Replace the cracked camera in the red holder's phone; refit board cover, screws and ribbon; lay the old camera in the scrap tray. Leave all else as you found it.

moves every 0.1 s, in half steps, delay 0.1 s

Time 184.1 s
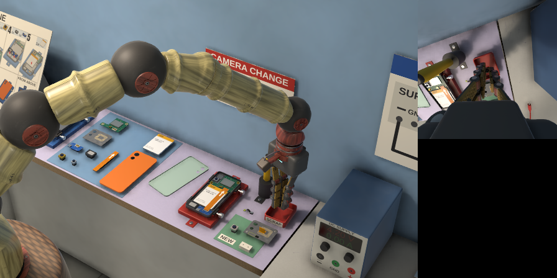C539 R548809570499600501566502425008e465685532

hold
hold
R497496501
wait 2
R496508499
R496520499
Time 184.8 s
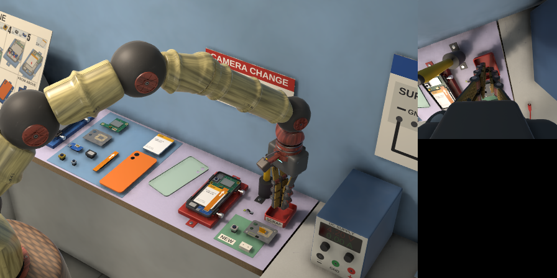C539 R547811570499600501566502425008e465686532

R496528499
R497526501
R496520499
R496510499
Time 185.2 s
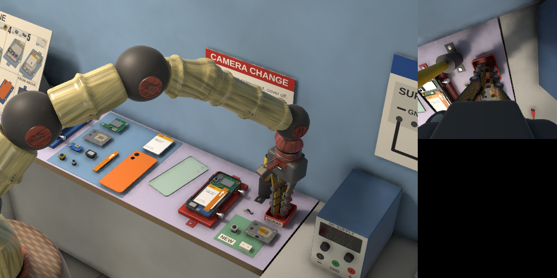C539 R547816570498600501566502425008e467689533

hold
hold
R496498499500502500507
hold
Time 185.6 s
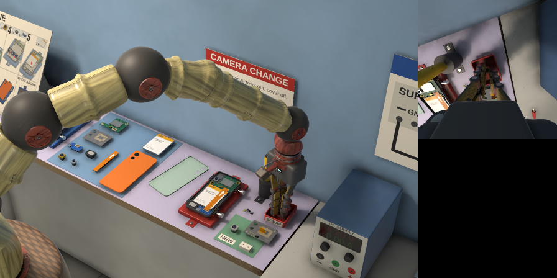C539 R547817570499600501566502425008e467689533

hold
hold
hold
hold
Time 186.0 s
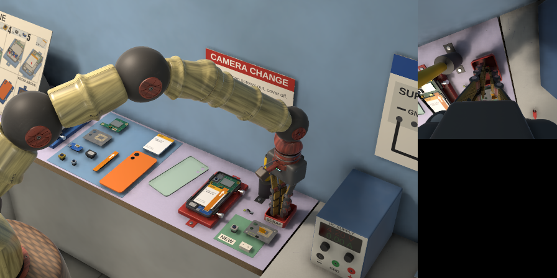C539 R547816570499600501566502425014e467689533

hold
hold
hold
hold
R497486498
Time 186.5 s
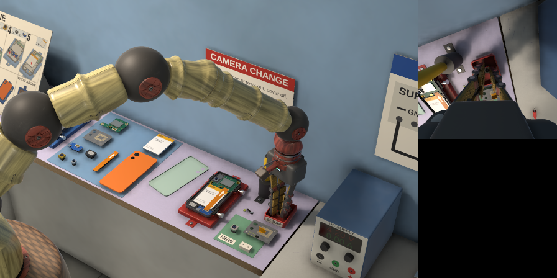C539 R547816570499600501566502425014e467689533

R494472498500498500500
R487464494500496500500
R473466490500494500506
R454476479501490498500
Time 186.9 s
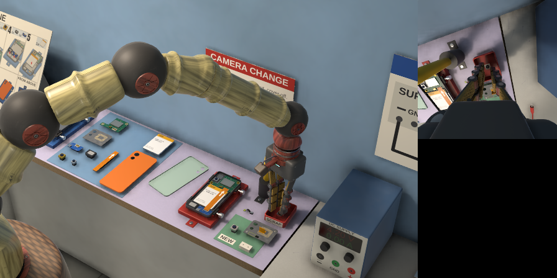C539 R544811568499600502568502427015e464684532

R433488470499484497500
R417494462498480499500
R408496461498478499500
R414496463498480499500
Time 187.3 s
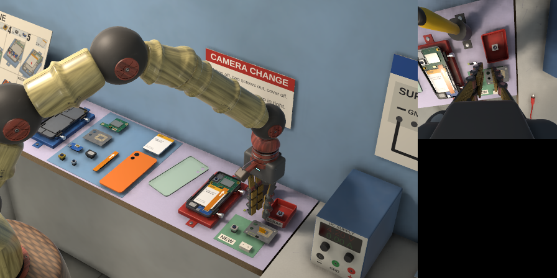C539 R529810562500600501577500436021e454673528

R425498468498482499500
R449500476497486501500
R468504486
R486502496499498502500
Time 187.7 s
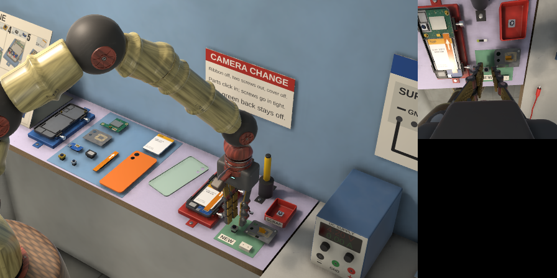C539 R517810556501600500583499444021e448668525

hold
R498496499
hold
hold
R497502501
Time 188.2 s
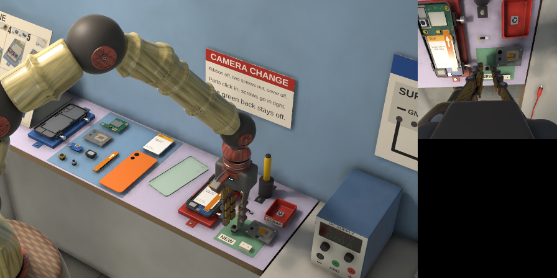C539 R517811556500600500583500445021e448668525

R497510501
R497516501
R498518499
R498512499
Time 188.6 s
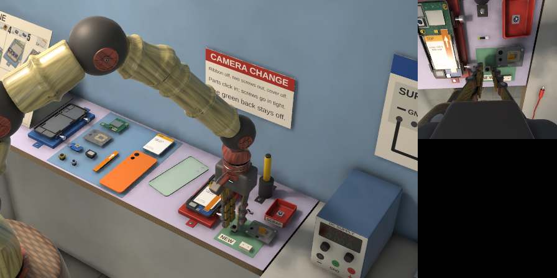C539 R517814556500600500583500445021e449670526

R498504499
R497498501
R496498499500498500492
hold
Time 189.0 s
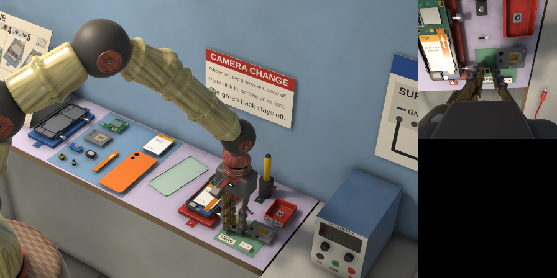C539 R517816556500600500584500445021e450670526

hold
Re507498507
hold
hold
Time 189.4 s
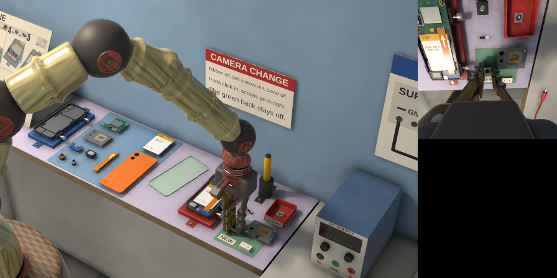C539 R517816556500600500584500445016e450670526

hold
hold
R497484501
R497470501
R496456507
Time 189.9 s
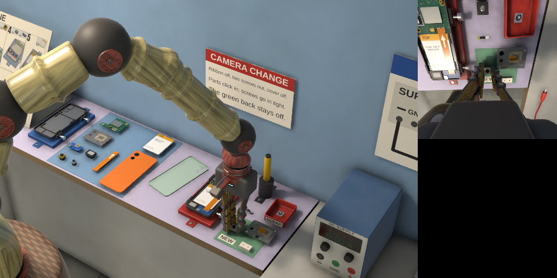C539 R517813556500600500584500445016e449669526

R493452514
R492462533
R489478550
R484490571
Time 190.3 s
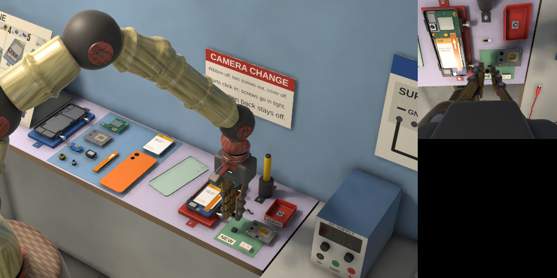C539 R516806563500600500584500445016e446666528

R482496589
R479498597
R479496597
R479496597
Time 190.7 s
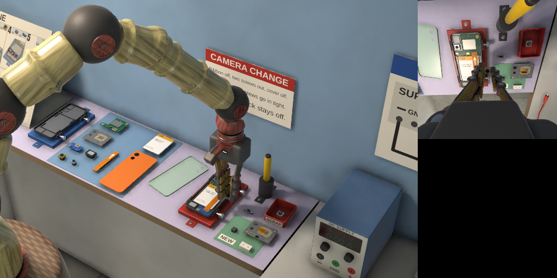C539 R513806580500600499584499445016e444669538

R480496592
R483500577
R486504561
R491512535
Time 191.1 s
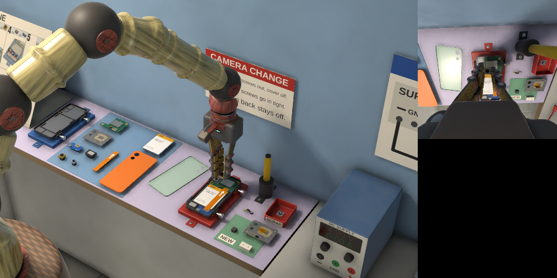C539 R509807600500600499584499445016e444673547

R495514516
R499508502
hold
hold
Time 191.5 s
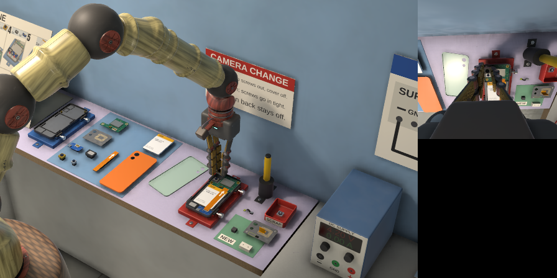C539 R508809602500600500584500445016e444674548

hold
hold
hold
R499498497
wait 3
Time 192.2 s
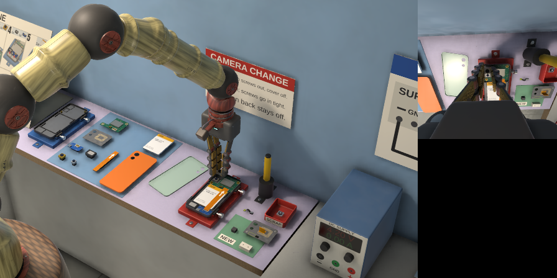C539 R509809602500600500584500445016e444674548

R498500499
R498506499
R497508498
R499504497
R499500497
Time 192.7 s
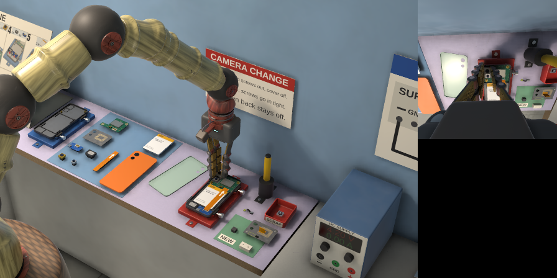C539 R508811602500600500584500445016e445675549

hold
hold
R498498499501502498504
hold
R498498499498500499500
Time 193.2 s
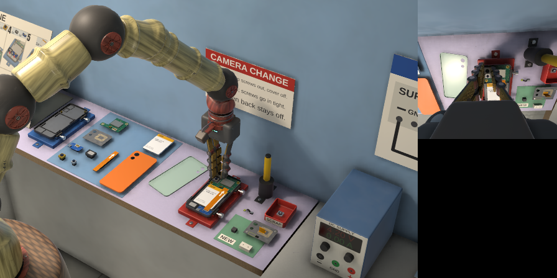C539 R508811602501600500583500444016e445675549

hold
R498498499500500500500
hold
R498494499
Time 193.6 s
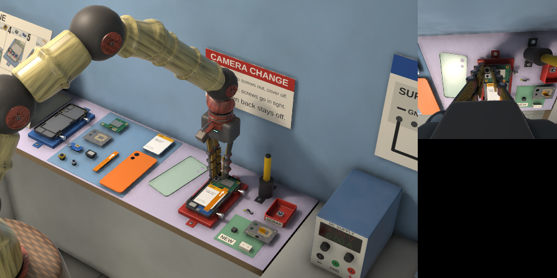C539 R509811602501600500583499445019e445675549

R498486499
R498482499
hold
hold
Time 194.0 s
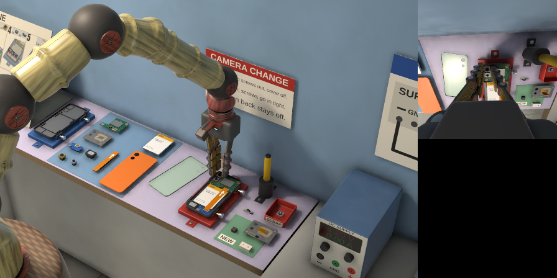C539 R508809602501600500583499445020e444674548

R498496499
hold
R498496499500500500480
hold
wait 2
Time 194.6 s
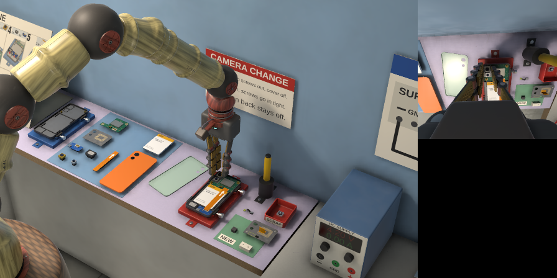C539 R509809602501600500583499445017e444674548

hold
hold
hold
hold
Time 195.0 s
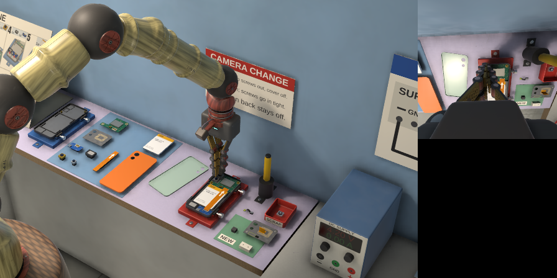C539 R509809602501600500583499445000e444674548

R498500499
R497506501
R497512501
R498514499
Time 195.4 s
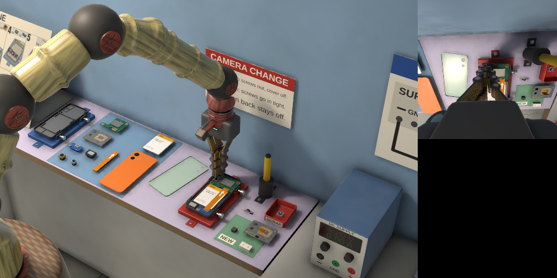C539 R508811602501600500583499445000e445675549

R498514499
R497516498
R497518498
hold
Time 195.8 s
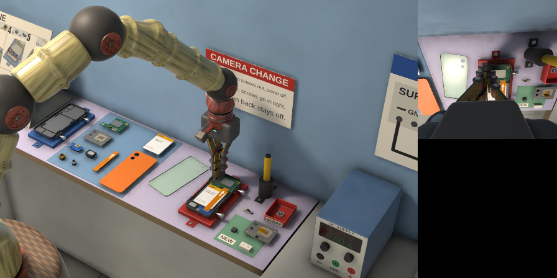C539 R508811602501600500583499445000e445676549

hold
R498506496
R501490491503504499510
R507476478501516498508
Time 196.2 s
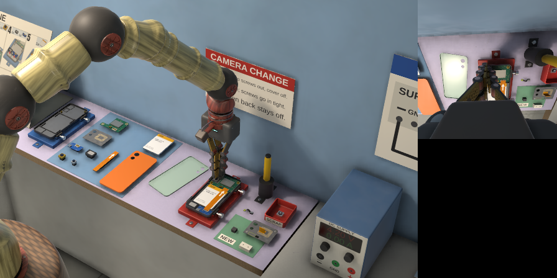C539 R509811602500600499583499444000e445676549

R515464462501532498500
R525468440500552500500
R536482423500568500500
R544494412500578500500
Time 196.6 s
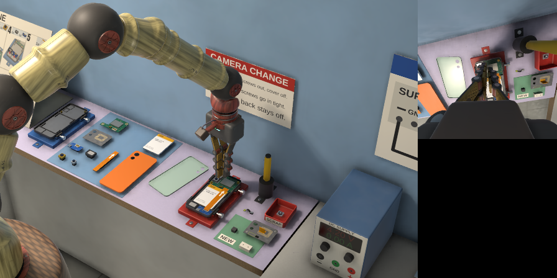C539 R514806590501600500558499418013e446672542

R548496409500582500500
R548496409500582500500
R545496410500582500500
R545496410500582500500
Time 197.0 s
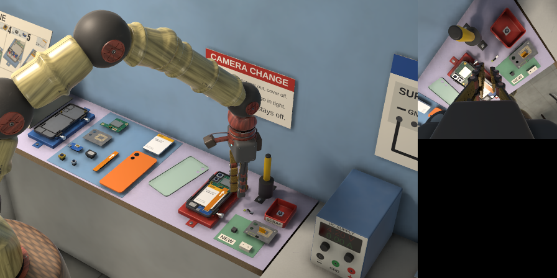C539 R524806574500600500509500400014e451671532

R543498413497580501500
R537502426497570501500
R529508442498556499500
R515514462498536499500
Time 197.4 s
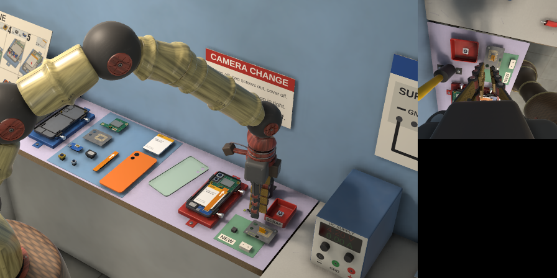C539 R534807555500600500451500413014e456673525

R505516482498518499500
R499508494
hold
hold
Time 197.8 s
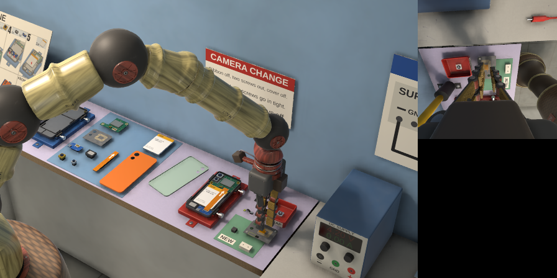C539 R535810553500600500444499417014e457674524

hold
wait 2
R496496502
hold
hold
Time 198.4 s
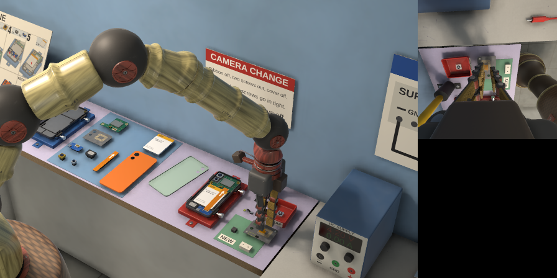C539 R534810553500600499445499417014e457674524

hold
R498504499
R497512498
R497518498
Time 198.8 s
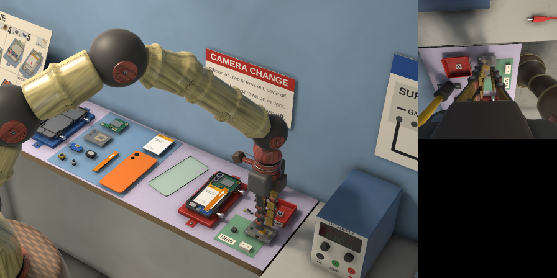C539 R534811553500600499445499417014e458675524

R498518499
R497514501
R496506499
R497500501
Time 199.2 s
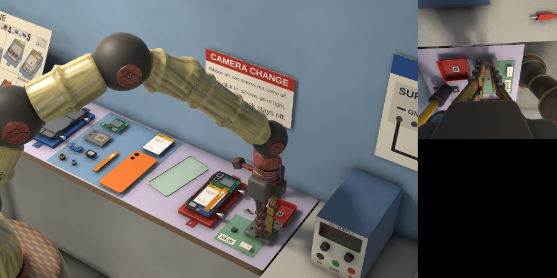C539 R534815553500600499445499417014e459677525

hold
R498496499500500500486
hold
hold
hold
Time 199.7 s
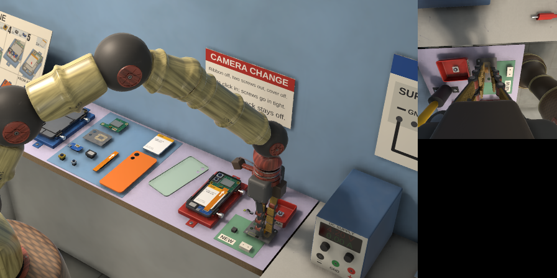C539 R534815553500600499445499417014e459677525

hold
hold
hold
hold
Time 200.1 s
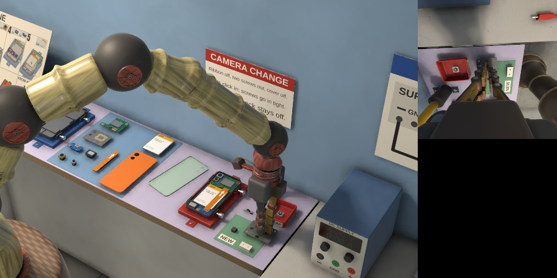C539 R534815553500600499445499417001e459677525

hold
hold
hold
hold
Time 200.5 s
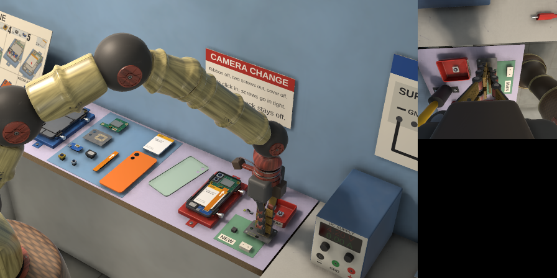C539 R534815553500600499445499417000e459677525

R496484499
R496472502
R493462507
R487464516
R479470536
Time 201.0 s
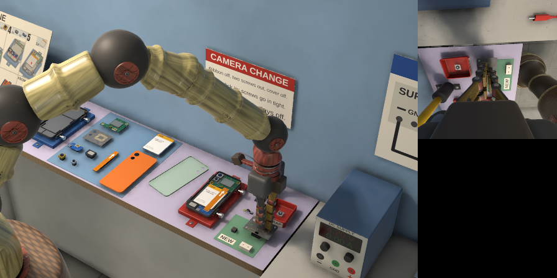C539 R534810554500600499445499417000e456673525

R468478556
R460484572
R456482581
R452484583
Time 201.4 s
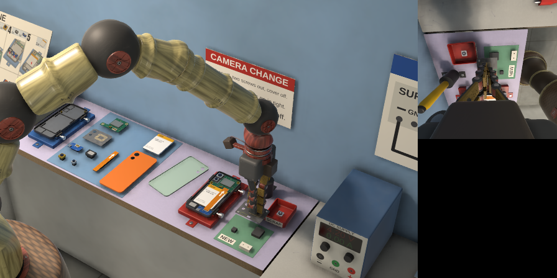C539 R526806569500600499445499417000e451671532

R451488585503500499500
R452494583
R454496580
R462498568
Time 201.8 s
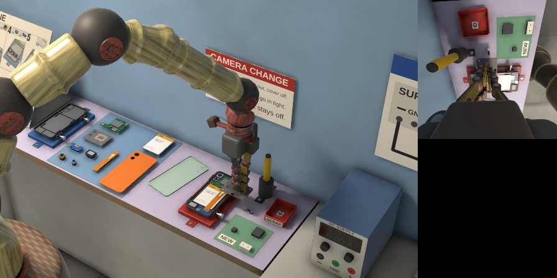C539 R516804587500600500444500417000e446671540

R470500552
R480506530
R490510512
R496506502
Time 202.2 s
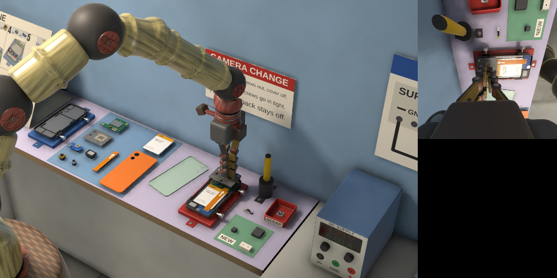C539 R512806594500600500445500417000e445672544

hold
hold
hold
R498502499
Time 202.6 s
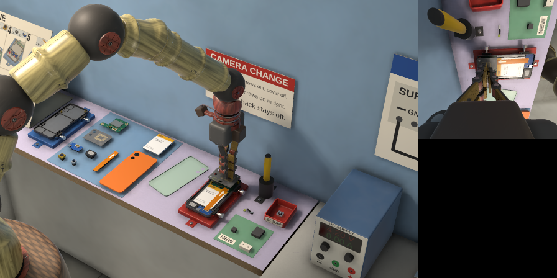C539 R512807595500600500445500417000e445672544

R499504497
R499504497
hold
hold
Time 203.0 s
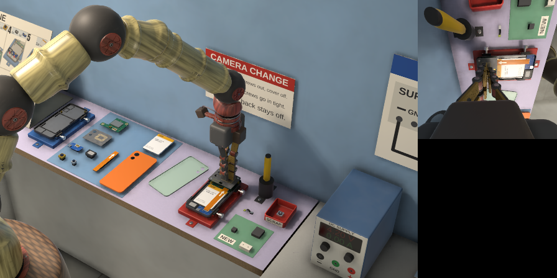C539 R512808594500600500445500417000e446673544

hold
R498498499
R498500499
R498502499
hold
R498500499
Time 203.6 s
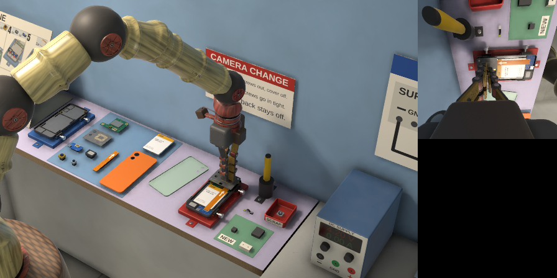C539 R512809594500600500445500417000e446673544

hold
R498500499
hold
hold
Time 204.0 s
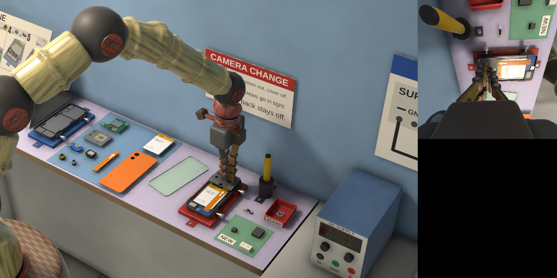C539 R512809594500600500445500417000e446674544

hold
R498498499
R498500499
R498502499
R498500499
